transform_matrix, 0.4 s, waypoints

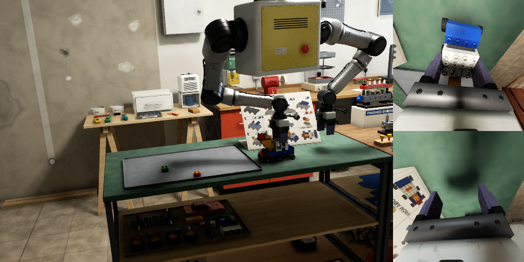R 141 -401 923, 0 0 -100, -98 18 0, 76. L 150 -125 923, 0 0 -100, -98 18 0, 63. Camera -1247 892 1436, 89 -37 -26, -40 -92 -6
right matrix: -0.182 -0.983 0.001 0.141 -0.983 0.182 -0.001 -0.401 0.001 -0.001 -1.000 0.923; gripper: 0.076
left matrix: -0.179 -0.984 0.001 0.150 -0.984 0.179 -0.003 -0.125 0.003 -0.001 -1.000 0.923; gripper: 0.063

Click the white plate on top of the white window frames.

right matrix: -0.183 -0.983 0.001 0.140 -0.983 0.183 -0.002 -0.400 0.001 -0.001 -1.000 0.923
left matrix: -0.177 -0.984 0.003 0.151 -0.984 0.177 0.000 -0.124 -0.001 -0.002 -1.000 0.919; gripper: 0.053
